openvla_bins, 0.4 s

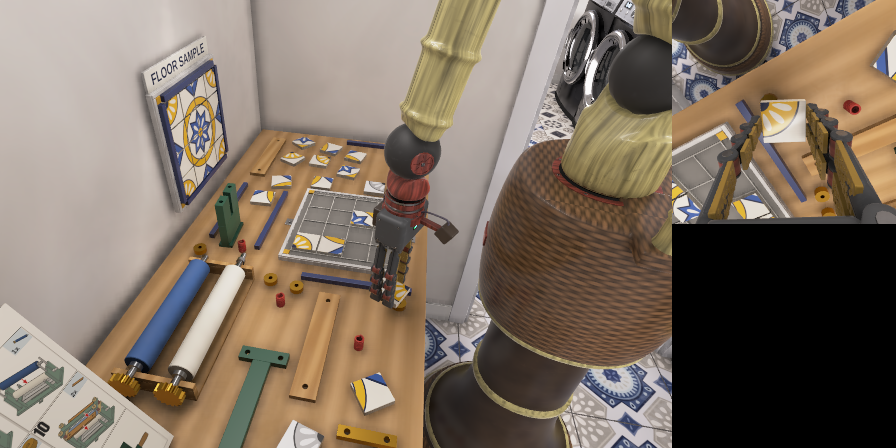R 105 112 783, -3 79 61, -59 48 -65, 54. Base. Camera 646, 3 -79 -62

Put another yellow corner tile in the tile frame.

128 94 169 126 208 191 87 128 128 128
